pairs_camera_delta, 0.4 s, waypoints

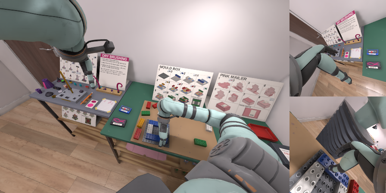R 94 244 544, -6 74 67, -18 66 -73, 40, tips 13 13 105, 18 65 105, 4 66 106. L -196 -64 347, -6 74 67, 52 60 -61, 81, tips 13 10 103, 18 -89 104, 3 -90 105. Base. Camera 595, 5 -74 -67

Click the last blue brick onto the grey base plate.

R: position x=+3 y=+12 z=-5 rotation rx=-0.1 ry=+0.0 rz=+0.0 grip=+1 thumb thumb_x=+0 thumb_y=-1 thumb_z=+0 index index_x=+0 index_y=+1 index_z=+0 middle middle_x=+0 middle_y=+1 middle_z=+0 | L: position x=+0 y=+0 z=+0 | base forward=+0 left=+0 turn_left=+0.0
